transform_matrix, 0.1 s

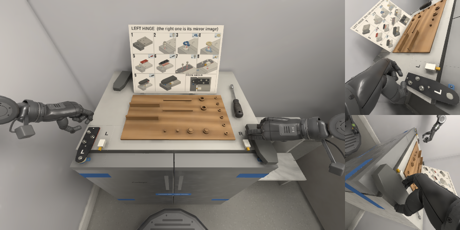R 414 -329 18, 52 -1 -85, 2 100 0, 52, tips 15 14 124, 23 80 125, 6 81 125, -10 43 56, -22 41 51. L 436 334 43, 8 -7 -99, -74 66 -10, 6, tips 17 -32 107, 18 -63 108, 6 -43 74, -10 -40 66, -21 -39 60. Base. Head 0 43. Camera 124 1 468, 66 0 -76, 0 -100 0
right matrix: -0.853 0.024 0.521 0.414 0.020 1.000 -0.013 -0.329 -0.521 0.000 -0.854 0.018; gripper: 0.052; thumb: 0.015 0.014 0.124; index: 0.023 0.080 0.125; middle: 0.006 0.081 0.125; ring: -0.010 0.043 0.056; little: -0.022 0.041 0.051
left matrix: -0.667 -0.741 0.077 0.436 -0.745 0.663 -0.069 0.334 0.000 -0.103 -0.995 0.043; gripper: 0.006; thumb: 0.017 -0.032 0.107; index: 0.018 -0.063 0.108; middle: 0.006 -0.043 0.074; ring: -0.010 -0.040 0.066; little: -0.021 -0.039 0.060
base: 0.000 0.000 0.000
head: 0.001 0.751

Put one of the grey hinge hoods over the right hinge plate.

right matrix: -0.859 0.023 0.512 0.414 0.014 1.000 -0.021 -0.329 -0.512 -0.011 -0.859 0.007; gripper: 0.037; thumb: 0.018 0.050 0.114; index: 0.022 0.062 0.122; middle: 0.006 0.063 0.121; ring: -0.010 0.042 0.056; little: -0.021 0.041 0.052
left matrix: -0.666 -0.743 0.075 0.437 -0.746 0.662 -0.068 0.334 0.001 -0.101 -0.995 0.043; index: 0.018 -0.062 0.108; ring: -0.010 -0.040 0.065
